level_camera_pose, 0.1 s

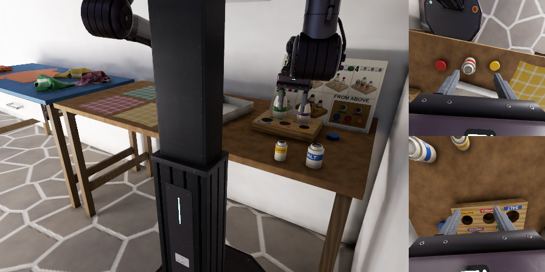R 309 300 914, 0 100 1, -83 0 55, 66. L -87 285 986, 0 100 0, -88 0 47, 70. Base. Camera 1232, 0 41 91, 100 1 0
R577575478500600501417500555066 L478571497500600500412500547070 B500500500

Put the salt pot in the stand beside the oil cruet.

R579576468500600500417500555066
